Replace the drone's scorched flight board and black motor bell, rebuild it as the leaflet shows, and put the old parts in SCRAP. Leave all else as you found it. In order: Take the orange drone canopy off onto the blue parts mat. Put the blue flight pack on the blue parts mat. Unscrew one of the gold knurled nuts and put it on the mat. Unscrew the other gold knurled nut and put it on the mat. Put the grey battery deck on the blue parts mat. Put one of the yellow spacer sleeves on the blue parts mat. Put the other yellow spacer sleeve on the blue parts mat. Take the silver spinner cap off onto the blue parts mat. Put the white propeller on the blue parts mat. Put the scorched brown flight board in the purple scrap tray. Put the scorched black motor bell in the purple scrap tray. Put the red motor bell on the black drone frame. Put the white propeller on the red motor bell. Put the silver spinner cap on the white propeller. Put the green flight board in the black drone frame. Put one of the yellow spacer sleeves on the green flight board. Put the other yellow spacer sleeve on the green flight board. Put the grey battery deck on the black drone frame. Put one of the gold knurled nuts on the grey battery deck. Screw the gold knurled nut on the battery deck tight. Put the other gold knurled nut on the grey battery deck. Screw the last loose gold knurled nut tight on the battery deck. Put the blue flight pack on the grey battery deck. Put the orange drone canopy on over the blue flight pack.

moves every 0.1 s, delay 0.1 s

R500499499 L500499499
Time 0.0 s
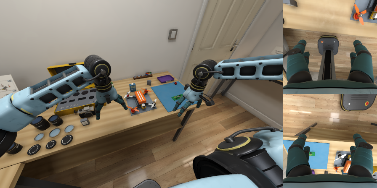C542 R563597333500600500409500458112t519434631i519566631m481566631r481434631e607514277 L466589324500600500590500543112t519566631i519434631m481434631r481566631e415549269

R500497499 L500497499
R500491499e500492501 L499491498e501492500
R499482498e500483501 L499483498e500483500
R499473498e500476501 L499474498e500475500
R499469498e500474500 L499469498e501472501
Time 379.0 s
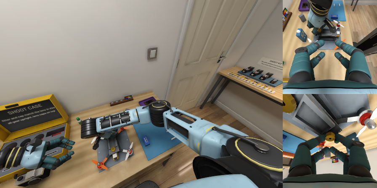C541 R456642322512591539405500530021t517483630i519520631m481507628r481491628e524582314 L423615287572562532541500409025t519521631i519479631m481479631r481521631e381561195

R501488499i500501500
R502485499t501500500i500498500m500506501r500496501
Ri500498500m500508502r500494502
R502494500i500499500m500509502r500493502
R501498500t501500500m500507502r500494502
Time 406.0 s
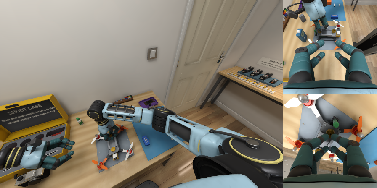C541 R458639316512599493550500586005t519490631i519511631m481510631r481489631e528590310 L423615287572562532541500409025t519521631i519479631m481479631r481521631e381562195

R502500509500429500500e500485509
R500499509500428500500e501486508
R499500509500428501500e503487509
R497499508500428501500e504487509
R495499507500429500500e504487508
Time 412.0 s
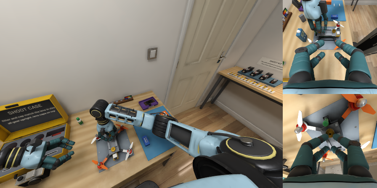C541 R455639314501599486600500505008t519489631i519514632m481510631r481489631e529596306 L423615287572562532541500409025t519521631i519479631m481479631r481521631e381561195

R507499502497453499500r500487500
R509499503496436498500t500492500i500508500e489479511
R508498505496430498500
R507498507497428497500
R506498508497428496500
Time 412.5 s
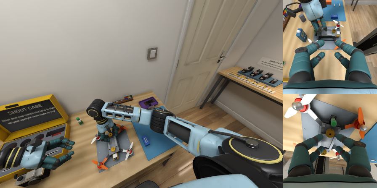C541 R457639315514598487568500574031t519476631i519523631m481524631r481476631e526590309 L423615287572562532541500409025t519521631i519479631m481479631r481521631e381561195

R504498508499428495500
R502498508500428495500
R499498508501428495500e495483506
R498498508502428495500e499483509
R496498507503428496500e505485511
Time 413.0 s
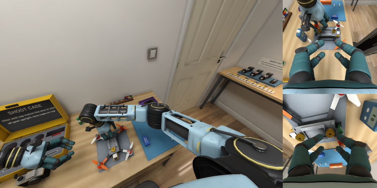C541 R458638320525596510465499594031t519476631i519524631m481524631r481476631e521583311 L423615287572562532541500409025t519521631i519479631m481479631r481521631e381561195

R496498505503428496500e510488512
R494498503504429497500e516488514
R494499501505429498500e521487516
R494499499505429499500e526486517
R495498498505428500500e531485518
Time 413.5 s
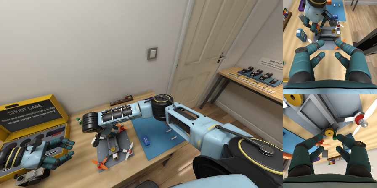C541 R455638322503594534401499512031t519476631i519524631m481524631r481476631e526577317 L423615287572562532541500409025t519521631i519479631m481479631r481521631e381561195

R495498496505428502500e535486517
R496498496504432503500e535486515
R498498496503453502500e525491509
R500499498502476501500
hold
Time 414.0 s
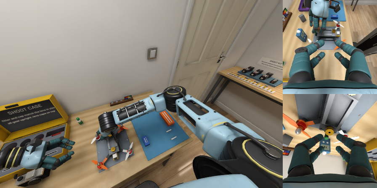C542 R451637321470591527432500427032t519476631i519524631m481524631r481476631e540571324 L423615287572562532541500409025t519521631i519479631m481479631r481521631e381562195

hold
hold
R502504500
R503509500499500500500
R502512500
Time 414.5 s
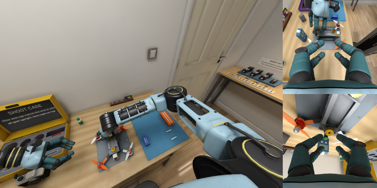C541 R452638321469591527434500425032t519476631i519524631m481524631r481476631e541571324 L423615287572562532541500409025t519521631i519479631m481479631r481521631e381562195

R502511500
R501507500
hold
hold
hold
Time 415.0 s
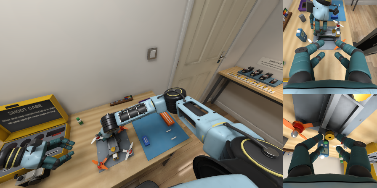C541 R452642321469592526435499424031t519476631i519523631m481524631r481476631e541573324 L423615287572562532541500409025t519521631i519479631m481479631r481521631e381562195

Rt500506500i500496500m500495500r500505500
hold
Ri500495500m500495500r500505500
Rt500501500m500495500r500505500
Ri500495500m500495500r500505500
Ri500495500m500495500r500505500
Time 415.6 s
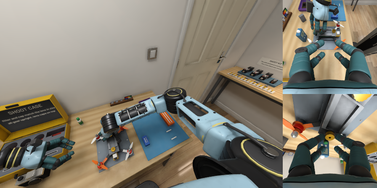C541 R452642321469592526434499424023t519481631i519520631m481519631r481481631e541573324 L423615287572562532541500409025t519521631i519479631m481479631r481521631e381562195

Ri500501500m500495500r500505500
Ri500501500m500495500r500505500
Rm500495500r500505500
Rm500495500r500505500
Rm500495500r500505500
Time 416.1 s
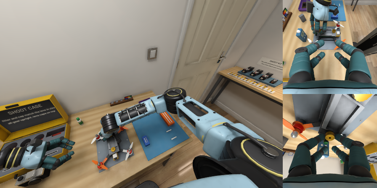C541 R452642321469592526434500425023t519481631i519519631m481512631r481488631e541573324 L423615287572562532541500409025t519521631i519479631m481479631r481521631e381562195

Rm500495500r500505500
Rt500501500i500499500
Rt500510496i500485495m500487493r500513493
Rt500516494i500477491m500480488r500520488
Rt500515494
R501499499500502501500i500478490m500481489r500519489
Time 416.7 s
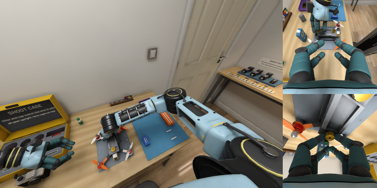C541 R452642321469592526434500424019t519483631i519518631m481505630r481495630e541573324 L423615287572562532541500409025t519521631i519479631m481479631r481521631e381562195

R502499500500509501500
R502499501500517500500
R502499501500522500500
R502499501500525500500
R503499501500526500500
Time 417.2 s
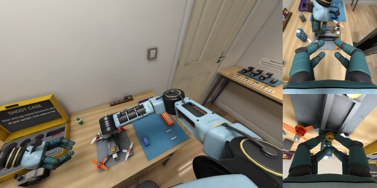C541 R452642321474592530423499436018t519483630i519517631m481505630r481495630e539574323 L423615287572562532541500409025t519521631i519479631m481479631r481521631e381562195

R504499500500526500500
R504499500500525500500t500517493i500475488m500477486r500523486
R504499500500526500500t500520491i500471485m500473482r500526482e484502494
R504499500500531499500t500523489i500467481m500470478r500530478
R505499500500534499500t500525487i500463477m500467474r500533474
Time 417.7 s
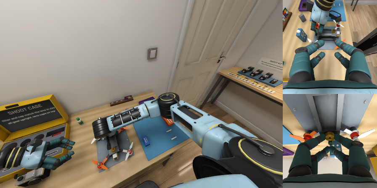C541 R453642322487592538405499470017t518483630i519517630m481505630r481495630e533577320 L423615287572562532541500409025t519521631i519479631m481479631r481521631e381562195

R504499500500526500500t501526486i500462475m500465472r500534472
Rt501529484i500459471m500463468r500537468
R502499499
hold
Rt500528484
